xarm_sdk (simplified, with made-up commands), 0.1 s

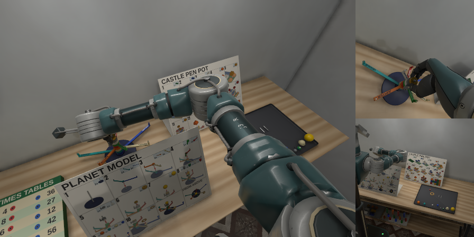R 574 55 145, 0 -1 -100, 97 -22 0, 16, tips 15 32 123, 24 61 124, 5 65 124, -10 43 56, -22 42 51. Base. Head -24 50. Camera 123 -32 706, 59 -26 -77, -41 -91 0
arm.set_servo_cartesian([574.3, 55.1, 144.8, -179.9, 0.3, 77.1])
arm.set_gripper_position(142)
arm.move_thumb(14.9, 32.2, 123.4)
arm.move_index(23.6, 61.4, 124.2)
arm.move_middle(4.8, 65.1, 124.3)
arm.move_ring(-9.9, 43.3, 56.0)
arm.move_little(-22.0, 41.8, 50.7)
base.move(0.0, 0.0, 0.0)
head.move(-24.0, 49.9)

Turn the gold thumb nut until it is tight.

arm.set_servo_cartesian([573.7, 51.0, 141.3, -179.7, 0.8, 79.6])
arm.set_gripper_position(17)
arm.move_thumb(15.9, 41.2, 120.4)
arm.move_index(22.6, 58.4, 123.2)
arm.move_middle(4.8, 60.1, 122.3)
arm.move_ring(-10.0, 43.5, 55.9)
arm.move_little(-21.4, 41.4, 51.2)
